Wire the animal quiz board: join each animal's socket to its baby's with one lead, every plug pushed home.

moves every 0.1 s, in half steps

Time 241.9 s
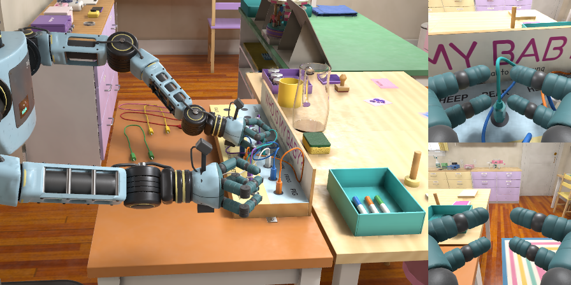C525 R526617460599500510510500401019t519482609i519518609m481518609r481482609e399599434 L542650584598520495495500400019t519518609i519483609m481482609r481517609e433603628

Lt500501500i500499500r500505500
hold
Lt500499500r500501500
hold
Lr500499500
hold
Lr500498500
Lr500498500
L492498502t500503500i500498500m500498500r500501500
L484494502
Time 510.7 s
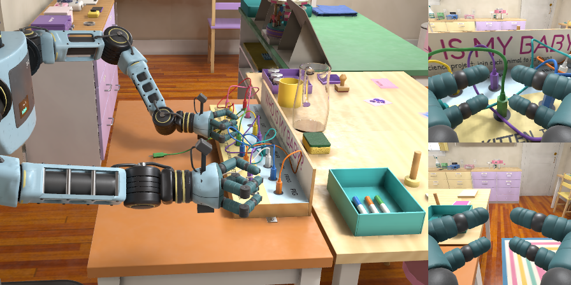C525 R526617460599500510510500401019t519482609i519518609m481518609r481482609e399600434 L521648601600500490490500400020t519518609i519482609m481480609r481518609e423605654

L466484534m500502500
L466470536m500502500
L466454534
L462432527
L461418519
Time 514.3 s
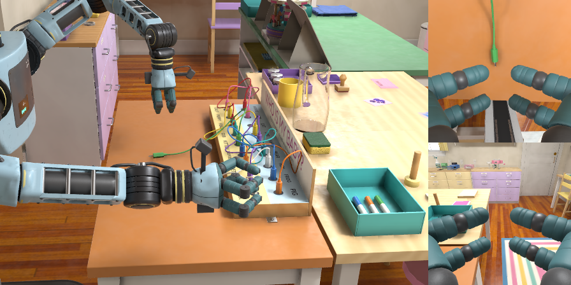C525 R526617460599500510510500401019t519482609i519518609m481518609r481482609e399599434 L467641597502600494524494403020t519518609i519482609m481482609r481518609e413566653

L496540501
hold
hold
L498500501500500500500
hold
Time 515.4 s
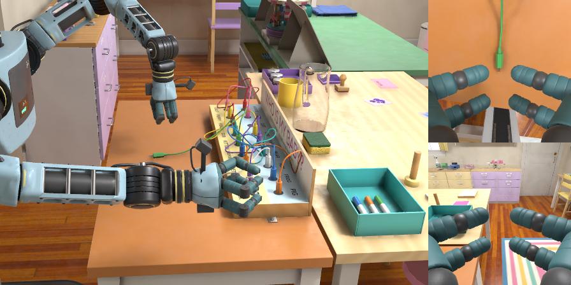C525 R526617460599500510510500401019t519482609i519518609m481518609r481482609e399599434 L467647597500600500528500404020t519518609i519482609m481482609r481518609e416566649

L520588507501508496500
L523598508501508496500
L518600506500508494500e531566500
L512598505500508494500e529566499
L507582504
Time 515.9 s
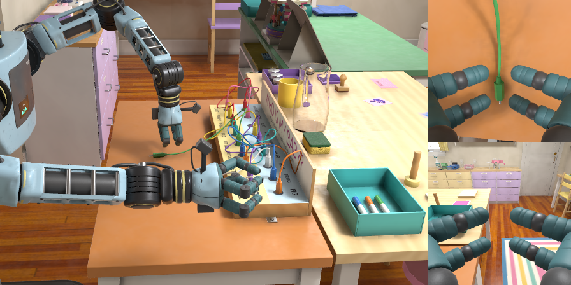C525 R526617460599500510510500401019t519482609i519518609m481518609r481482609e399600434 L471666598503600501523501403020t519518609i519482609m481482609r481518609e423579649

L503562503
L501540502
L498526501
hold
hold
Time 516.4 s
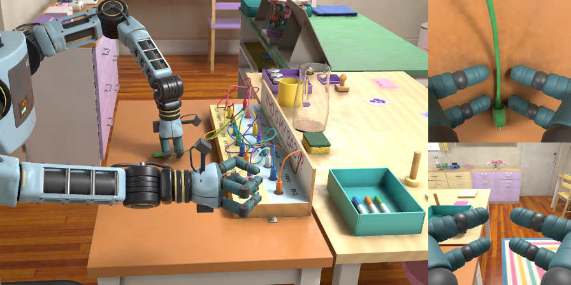C525 R526617460599500510510500401019t519482609i519518609m481518609r481482609e399599434 L472675598504600501522500402020t519518609i519482609m481483608r481517608e425584648

L497510503t500495500i500505500m500504501r500496501
hold
hold
Lt500496501i500504501m500503502r500497502
Lt500496501i500504501m500503502r500497502
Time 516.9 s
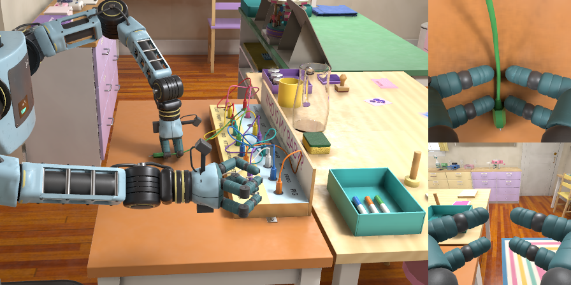C525 R526617460599500510510500401019t519482609i519518609m481518609r481482609e399599434 L472675598504600501522500402010t519513608i519487608m481487607r481513607e425584648

Lt500496501i500504501m500503502r500497502
Lt500495501i500505501m500503502r500497502
Lt500495501i500505501m500501502r500497502
Lt500495500i500505500m500498501r500502501
Lt500499499i500502499m500501500r500499500
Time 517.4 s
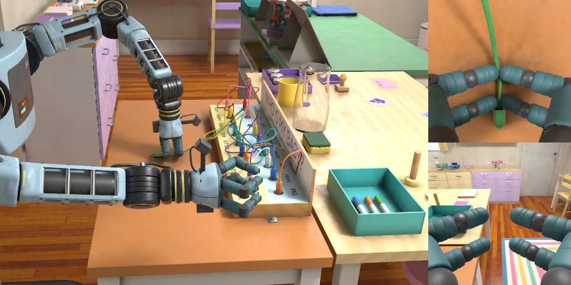C525 R526617460599500510510500401019t519482609i519518609m481518609r481482609e399599434 L472674598504600501522500402000t519507610i519491610m481490608r481509608e425584648

Lt500496496i500506495m500505497r500495497
Lt500494495i500510493m500509495r500492495
L497508503t500493495i500511493m500509495r500491495
L497504503
L497496503
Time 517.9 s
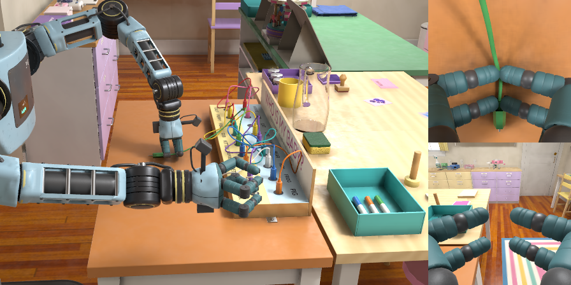C525 R526617460599500510510500401019t519482609i519518609m481518609r481482609e399599434 L472675598504600501522500402000t519507608i519492608m481491607r481508607e425584648

L497486503
L497470503
L498450501m500508495
L498450501
L498464501
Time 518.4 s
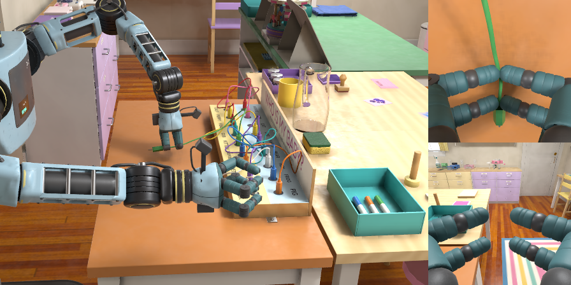C525 R526617460599500510510500401019t519482609i519518609m481518609r481482609e399600434 L472669598504600501522500402000t519507609i519493609m481491608r481508608e423581650

hold
hold
hold
hold
L499456502495504497500t500493495i500510492m500509494r500491494
L499416504492508492500i500511492
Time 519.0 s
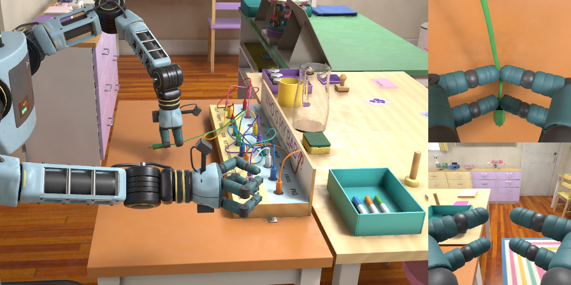C525 R526617460599500510510500401019t519482609i519518609m481518609r481482609e399600434 L472667598504600501522500402000t519507609i519493609m481492608r481508608e422580650

L505394509483512484500m500509493r500491493
L506400515479518477500
L514414523476520473500e442486561
L520426530477522469500
L528434534479522466500
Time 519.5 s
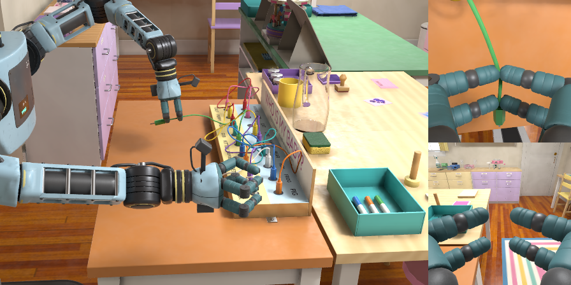C525 R526617460599500510510500401019t519482609i519518609m481518609r481482609e399600434 L474646601519597486509484402000t519507609i519493609m481492608r481508608e411575662

L531440539480522464500
L537444544482520463500
L542450549484518463500
L546454550485518460500
L549460551485518460500
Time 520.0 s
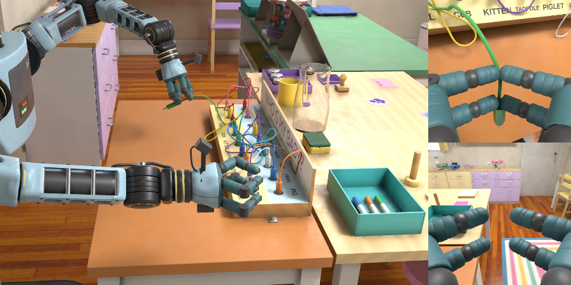C525 R526617460599500510510500401019t519482609i519518609m481518609r481482609e399600434 L483635609539587470489472405000t519507609i519493609m481492608r481508608e401579672

L551464553487516458500
L551468553487514458500
L553472550489512457500
L552476548491512457500
L554480546490510455500
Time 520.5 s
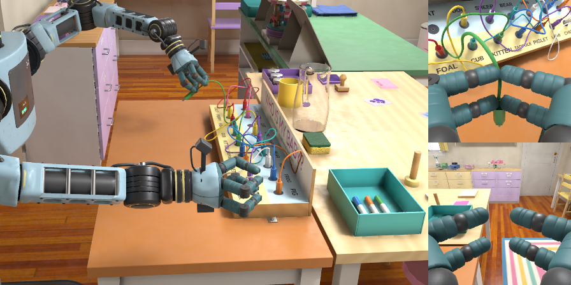C525 R526617460599500510510500401019t519482609i519518609m481518609r481482609e399600434 L495628619558569457470470410000t519507609i519493609m481492608r481508608e394586678

L555484543490508455500
L556490541492506455500
L560494540492502455500
L562496539493498452500
L566500536493494452500
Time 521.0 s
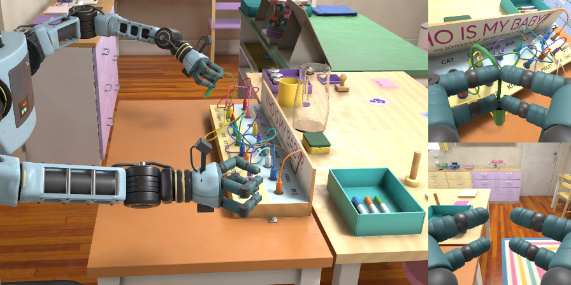C525 R526617460599500510510500401019t519482609i519518609m481518609r481482609e399600434 L507625627575545451458476413000t519507609i519493609m481492608r481508608e394594680

L569502535494490454500
L575504532494486456500
L579504531496478460500
L579504525497472464500t500493495
L575504519498468469500
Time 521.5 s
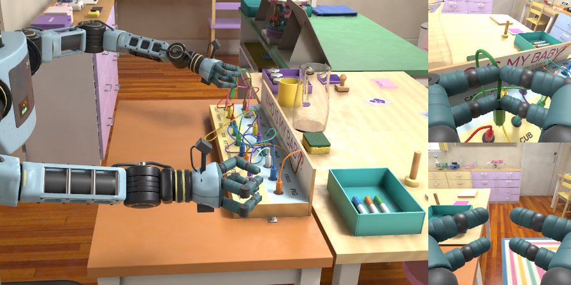C525 R526617460599500510510500401019t519482609i519518609m481518609r481482609e399600434 L523625634589520459462485409000t519507609i519493609m481492608r481508608e400606676

L569502511500464477500e560476461
Re504498501 L557500505504462484500e563440456
L545500507508458492500
L531506508510456499500
L520512507512454507500
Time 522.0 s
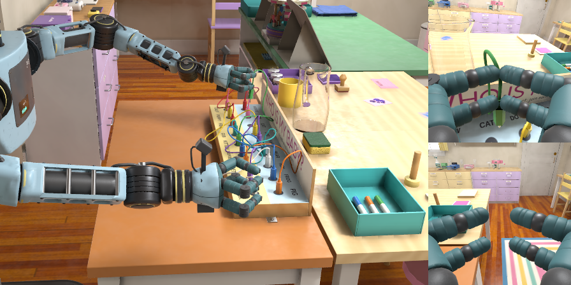C525 R526617460599500510510500401019t519482609i519518609m481518609r481482609e399599434 L535626636598510484485491402000t519507609i519493609m481492608r481508608e412597668

L511526503514456515500
L504538499515460519500
L499552498512472515500
L498560499507482511500
L496564499503492505500
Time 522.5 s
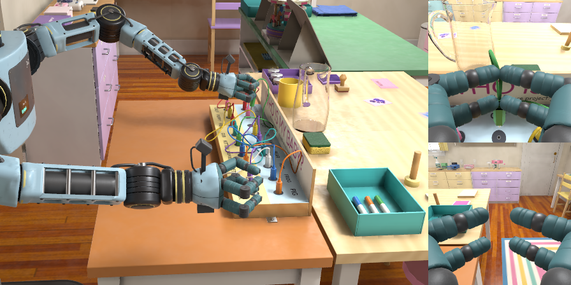C525 R526617460599500510510500401019t519482609i519518609m481518609r481482609e399600434 L537633637598518508509499400000t519507609i519493609m481492608r481508608e419590659

L496558499
L496540501
hold
hold
hold
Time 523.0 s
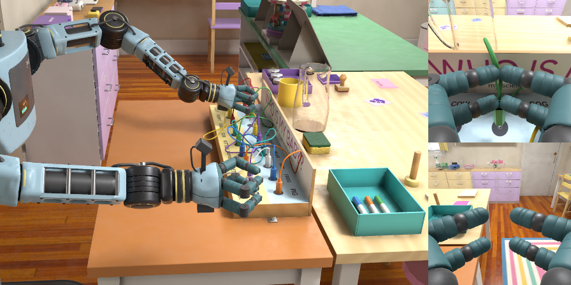C525 R526617460599500510510500401019t519482609i519518609m481518609r481482609e399600434 L537642637597520511511500401000t519507609i519493609m481492608r481508608e421594657

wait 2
L502504499
L504510499
L504514499e505526497
L504514499
L502514501
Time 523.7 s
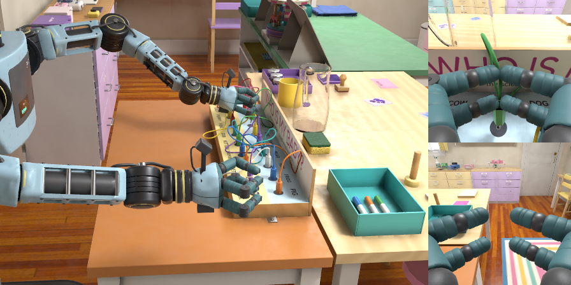C525 R526617460599500510510500401019t519482609i519518609m481518609r481482609e399600434 L538644637597520510511500401000t519507609i519493609m481492608r481508608e421597657

L502510501
L501512502
L500510500
L496510499
L491510498
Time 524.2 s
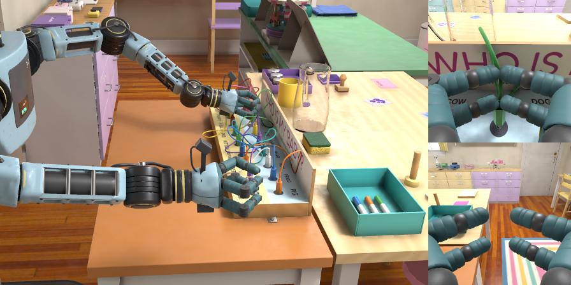C525 R526617460599500510510500401019t519482609i519518609m481518609r481482609e399600434 L538646637597520510511500401000t519507609i519493609m481492608r481508608e422599656

L485512498
L483514498
L485518500
L492520500
L494522502
